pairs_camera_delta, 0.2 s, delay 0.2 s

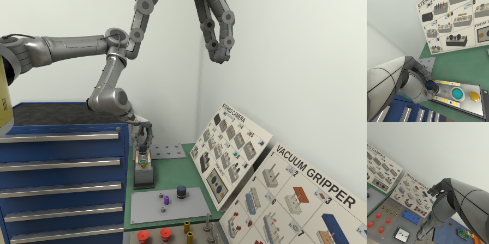R -11 -101 325, -4 95 32, 98 -2 19, 104, tips 9 -10 133, 25 112 135, 7 113 135, -11 113 131. L -166 95 932, -4 95 32, -64 22 -74, 24, tips 15 -30 134, 26 -70 135, 7 -69 135, -11 -44 68. Base. Camera 509, 4 -95 -32

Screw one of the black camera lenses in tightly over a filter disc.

R: position x=+0 y=+0 z=+1 rotation rx=+0.0 ry=+0.0 rz=+0.1 | L: position x=+1 y=+0 z=+0 rotation rx=-1.6 ry=+34.4 rz=+11.5 grip=-15 thumb thumb_x=+1 thumb_y=-18 thumb_z=-5 index index_x=-2 index_y=+10 index_z=-3 middle middle_x=+0 middle_y=+8 middle_z=-3 ring ring_x=+0 ring_y=+0 ring_z=-5 | base forward=+0 left=+0 turn_left=+0.0
